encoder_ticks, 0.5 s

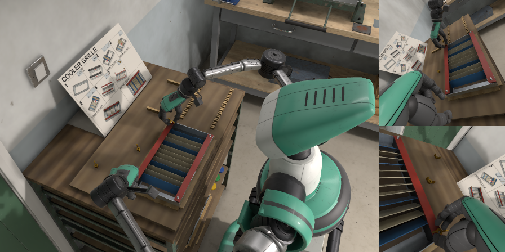R joints 101 57 -85 108 83 -60 15, 544 -141 76, 0 0 -100, 79 61 -1, 12, tips 15 33 125, 24 60 125, 6 61 125, -10 40 66, -22 39 60. L joints 125 73 -94 100 128 -78 -40, 471 257 200, 0 -6 -100, -33 94 -6, 12, tips 15 -28 124, 15 -66 126, 7 -44 74, -10 -40 66, -21 -39 60. Torso joints 202. Base. Camera 121 662 1080, 26 -60 -75, -91 -40 1
3194,2702,1083,3280,2992,1370,2222,12,15,33,125,24,60,125,6,61,125,-10,40,66,-22,39,60,3473,2883,976,3187,3503,1159,1587,12,15,-28,124,15,-66,126,7,-44,74,-10,-40,66,-21,-39,60,202,0,0,2048

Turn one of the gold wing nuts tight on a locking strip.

3229,2635,1041,3346,2735,1174,2804,2,15,33,125,24,61,125,6,60,125,-10,40,66,-21,39,60,3472,2882,975,3187,3503,1161,1587,12,15,-27,124,15,-66,125,7,-44,74,-10,-41,66,-21,-39,60,202,0,0,2048
